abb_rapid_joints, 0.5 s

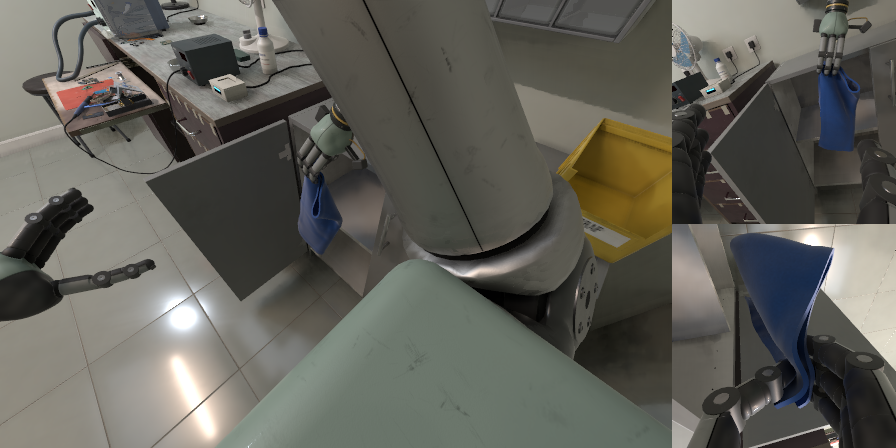R joints 144 -16 123 129 65 12 78, 474 -341 801, 39 20 -90, -4 98 20, 0, tips 0 2 141, 23 15 147, 0 18 149, -23 15 147. L joints 31 46 -20 117 -49 19 127, 527 51 850, 22 -97 -8, -89 -16 -43, 126, tips 0 76 145, 23 -74 147, 0 -74 147, -23 -74 147. Torso joints 442. Camera 108 -52 1163, 45 -44 -78, -69 -72 0
T_ROB_R: MoveAbsJ [144.1,-16.1,122.9,129.0,65.3,12.4,77.6], vmax, fine, tool0;
T_ROB_R: g_MoveTo 0.0;
T_ROB_R: Set_thumb [0.0,1.6,141.2];
T_ROB_R: Set_index [23.0,14.9,147.0];
T_ROB_R: Set_middle [0.0,18.5,149.4];
T_ROB_R: Set_ring [-23.0,14.6,146.9];
T_ROB_L: MoveAbsJ [31.1,45.8,-20.2,116.6,-48.7,18.9,126.7], vmax, fine, tool0;
T_ROB_L: g_MoveTo 126.1;
T_ROB_L: Set_thumb [0.0,75.8,144.9];
T_ROB_L: Set_index [23.0,-74.1,146.5];
T_ROB_L: Set_middle [0.0,-74.1,146.5];
T_ROB_L: Set_ring [-23.0,-74.1,146.5];
Set_torso [442.1];

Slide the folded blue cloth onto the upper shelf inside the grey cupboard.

T_ROB_R: MoveAbsJ [144.7,-16.3,122.7,128.9,65.4,13.0,77.9], vmax, fine, tool0;
T_ROB_R: g_MoveTo 0.1;
T_ROB_R: Set_thumb [0.0,17.6,130.5];
T_ROB_R: Set_index [23.0,14.8,147.0];
T_ROB_R: Set_middle [0.0,-4.2,140.2];
T_ROB_L: MoveAbsJ [31.6,45.7,-19.9,116.8,-48.9,18.8,127.3], vmax, fine, tool0;
Set_torso [389.3];
